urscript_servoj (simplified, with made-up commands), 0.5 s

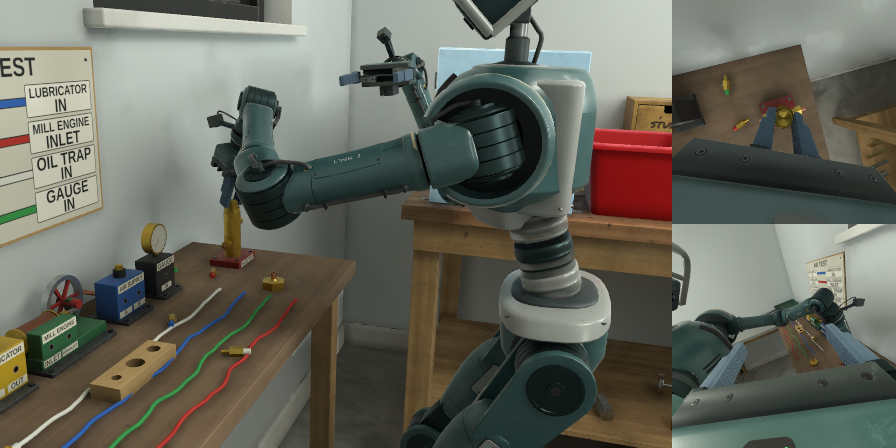R joints 24 42 24 128 -54 80 -16, 323 -201 366, 17 98 -7, 98 -17 -10, 110. L joints 72 11 -63 85 -126 92 37, 550 -21 132, 36 -18 -92, -45 -89 1, 23. Torso joints 386. Base. Camera -18 1129 438, 28 -92 -27, -95 -30 2
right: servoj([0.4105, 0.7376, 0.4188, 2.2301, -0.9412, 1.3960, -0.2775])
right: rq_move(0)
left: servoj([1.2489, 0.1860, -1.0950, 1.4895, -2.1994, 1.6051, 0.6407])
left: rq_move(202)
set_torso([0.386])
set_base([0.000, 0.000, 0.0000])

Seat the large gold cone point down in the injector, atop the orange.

left: servoj([1.2506, 0.1857, -1.0941, 1.4892, -2.1982, 1.6070, 0.6406])
left: rq_move(179)
